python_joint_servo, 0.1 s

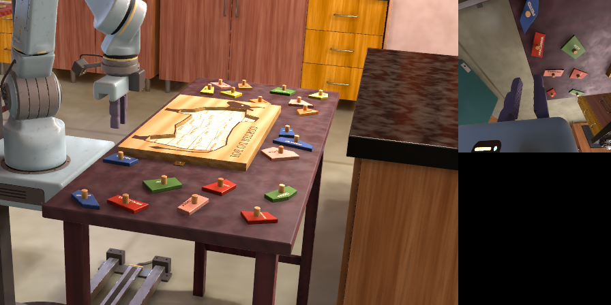R joints 47 13 9 108 -22 69 -56, 392 -269 188, 0 0 -100, 0 100 0, 21. Torso joints 466. Base. Camera 849 -1406 575, -20 92 -35, 97 23 5
arm.servo_j([0.814, 0.233, 0.158, 1.882, -0.376, 1.212, -0.973])
arm.gripper.move(0.021)
torso.move(0.466)
base.move(0.000, 0.000, 0.000)

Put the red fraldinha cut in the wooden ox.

arm.servo_j([0.786, 0.305, 0.154, 1.996, -0.321, 0.978, -0.867])
